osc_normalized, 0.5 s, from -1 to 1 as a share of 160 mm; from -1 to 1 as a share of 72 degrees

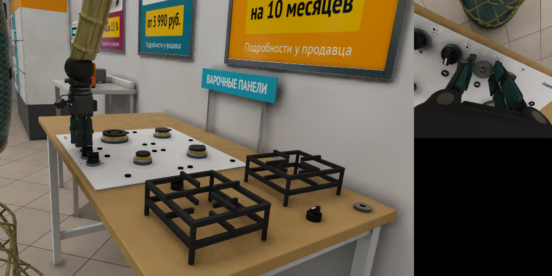R 373 146 49, 0 0 -100, -26 97 0, 37. Base. Camera 283 -965 344, 43 87 -24, 90 -43 7

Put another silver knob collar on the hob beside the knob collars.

[0.005, 0.001, -0.069, 0.000, 0.000, 0.000, 1.00, 0.000, 0.000, 0.000]
